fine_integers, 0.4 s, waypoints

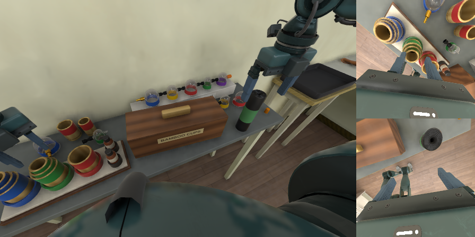R 348 -339 252, 0 0 -100, -2 -100 0, 110. L 382 308 158, 1 0 -100, 67 -74 0, 50. Base. Camera 105 -21 493, 65 -18 -74, -26 -96 0
34770,-33890,25206,-31382,364,27,11000,38204,30776,15772,-29307,-11292,-126,4972,0,0,0

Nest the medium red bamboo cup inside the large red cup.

34824,-33901,25166,-31391,339,31,11000,51981,31000,17419,-29118,-11212,-825,6873,3,18,0
